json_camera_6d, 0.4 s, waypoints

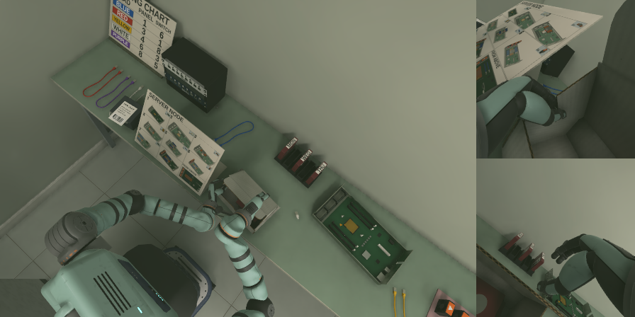R 76 161 1078, 28 4 96, 69 -70 -17, 44, tips 13 11 104, 18 68 105, 3 68 105. L -48 103 1256, 79 -40 46, 55 79 -27, 0, tips 12 -34 104, 15 -44 104, 2 -43 105. Base. Camera 2149, 10 -39 -92
{"right": {"position": [0.076, 0.161, 1.078], "rotation": [-0.667, -0.711, 0.223, 0.693, -0.702, -0.166], "gripper": 0.044, "thumb": [0.013, 0.011, 0.104], "index": [0.018, 0.068, 0.105], "middle": [0.003, 0.068, 0.105]}, "left": {"position": [-0.048, 0.103, 1.256], "rotation": [0.260, -0.466, -0.846, 0.551, 0.791, -0.266], "gripper": 0.000, "thumb": [0.012, -0.034, 0.104], "index": [0.015, -0.044, 0.104], "middle": [0.002, -0.043, 0.105]}, "base": [0.000, 0.000, 0.000]}

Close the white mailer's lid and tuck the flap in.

{"right": {"position": [0.060, 0.177, 1.092], "rotation": [-0.700, -0.683, 0.208, 0.665, -0.730, -0.157], "gripper": 0.044, "thumb": [0.012, 0.010, 0.104], "index": [0.018, 0.068, 0.105], "middle": [0.004, 0.068, 0.105]}, "left": {"position": [-0.048, 0.103, 1.256], "rotation": [0.259, -0.467, -0.845, 0.550, 0.791, -0.268], "gripper": 0.001, "thumb": [0.016, -0.058, 0.092], "index": [0.017, -0.030, 0.097], "middle": [0.004, -0.035, 0.101]}, "base": [0.000, 0.000, 0.000]}
